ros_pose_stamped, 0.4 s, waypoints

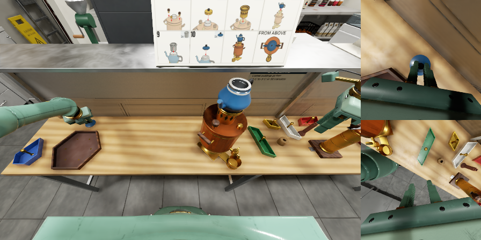R 377 -463 283, -2 -1 -100, 71 -71 -1, 32. L 587 550 35, 33 19 -92, 51 -86 0, 15. Base. Head 0 52. Camera 148 0 602, 62 0 -78, 0 -100 0
right_pose: {position: {x: 0.3769, y: -0.4628, z: 0.2826}, orientation: {x: 0.924, y: 0.383, z: -0.010, w: 0.001}}
right_gripper: {position: 0.0316}
left_pose: {position: {x: 0.5873, y: 0.5496, z: 0.0346}, orientation: {x: -0.947, y: -0.257, z: -0.188, w: 0.050}}
left_gripper: {position: 0.0145}
base: {forward: 0.0000, left: 0.0000, turn_left: 0.000}
head: {pan: -0.001, tilt: 0.901}

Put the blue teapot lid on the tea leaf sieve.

right_pose: {position: {x: 0.3766, y: -0.4632, z: 0.2823}, orientation: {x: 0.924, y: 0.383, z: -0.010, w: 0.001}}
left_pose: {position: {x: 0.5776, y: 0.5247, z: 0.0745}, orientation: {x: -0.946, y: -0.256, z: -0.190, w: 0.054}}
left_gripper: {position: 0.0000}
base: {forward: 0.0000, left: 0.0001, turn_left: 0.000}
